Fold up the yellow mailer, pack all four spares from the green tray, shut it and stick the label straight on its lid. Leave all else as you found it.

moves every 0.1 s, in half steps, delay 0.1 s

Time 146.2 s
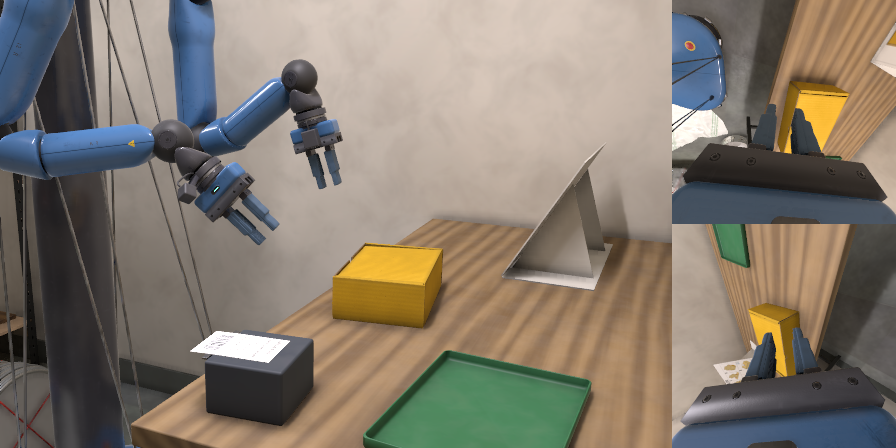C513 R471570545573568489433573510026e349531547 L497560613528596492592470474024e420542654

L501500498
hold
hold
R497500501
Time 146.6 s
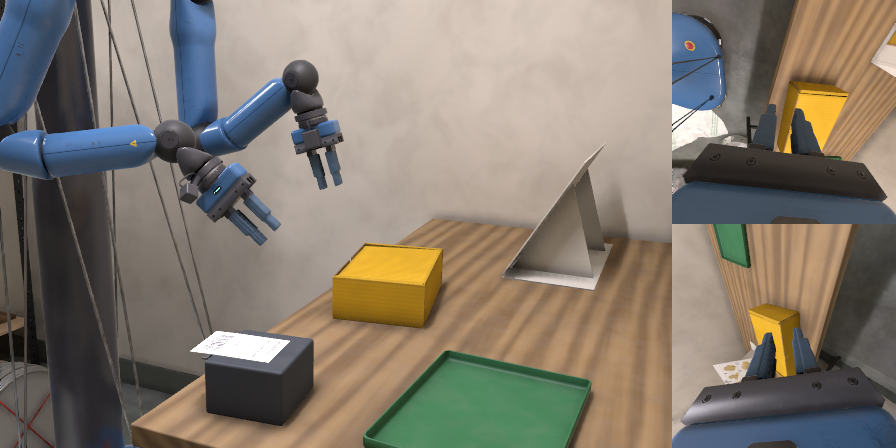C513 R471570545573568489433573510026e349531547 L497560613528596492592470474024e420542654

R497500501
hold
hold
hold
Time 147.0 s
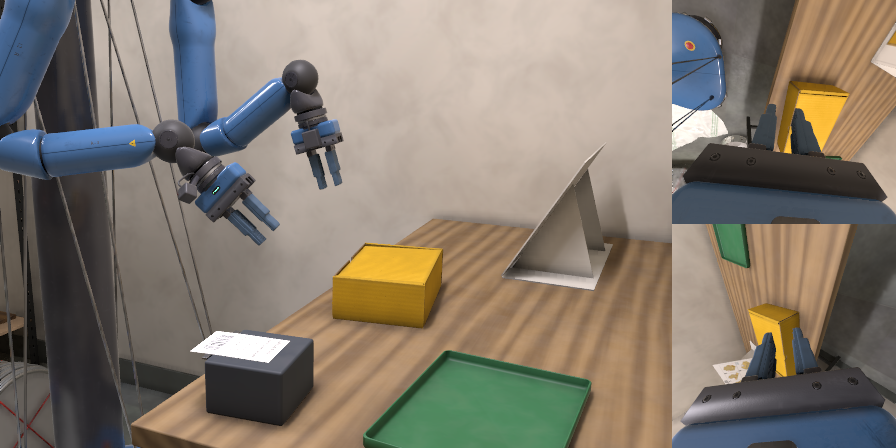C513 R471570545572568489433573510026e348531546 L497561613528596492592471474024e420542654

hold
B501494497
B503483493
B504471489
B506461485
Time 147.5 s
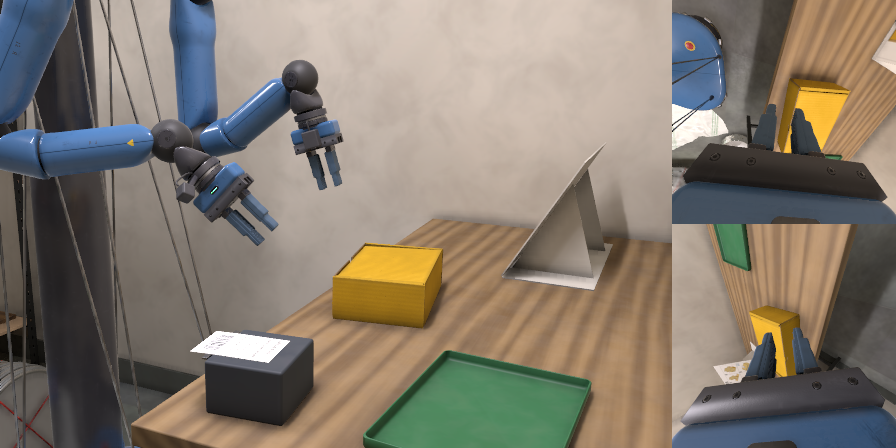C513 R470570540572568487433573511026e347531540 L497561608528596491592470473024e420542646

R498502488 B507453481
B507448478
B507446477
B507446477
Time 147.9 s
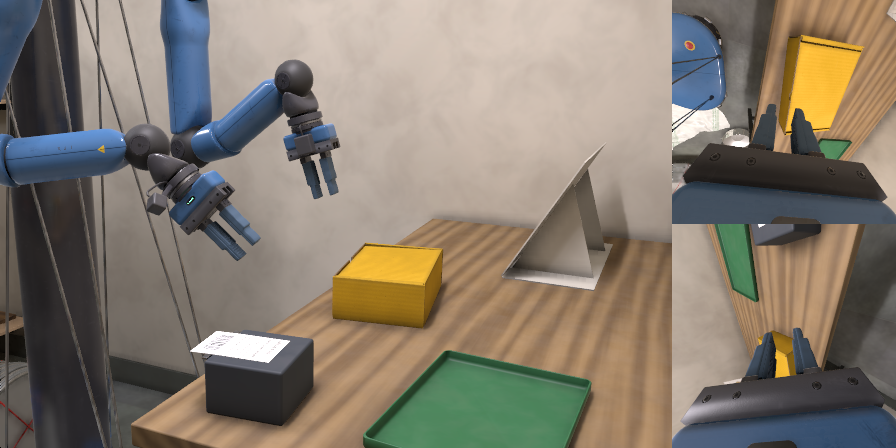C513 R463570512571568483434573515026e339531521 L494561578528596490590471467024e420542622

B507448478
B507453480
B506460483
B505469487
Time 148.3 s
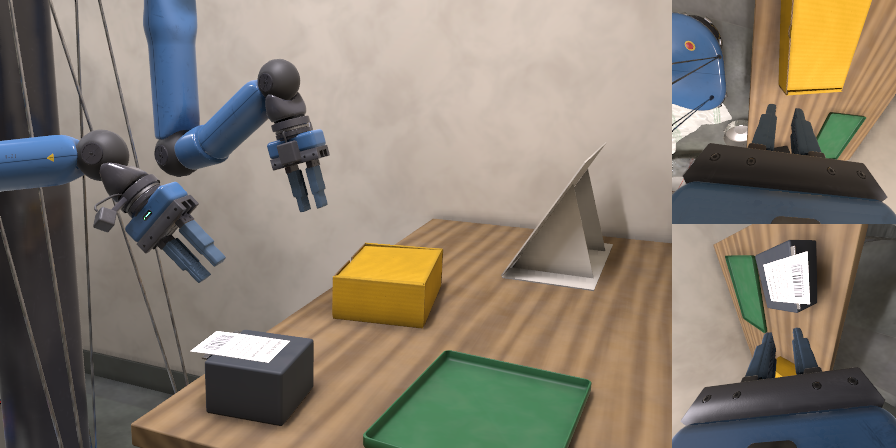C513 R453570485570568479435573520026e332531502 L488560549527596488587471461024e418542598

B503480491
B501491496
hold
hold
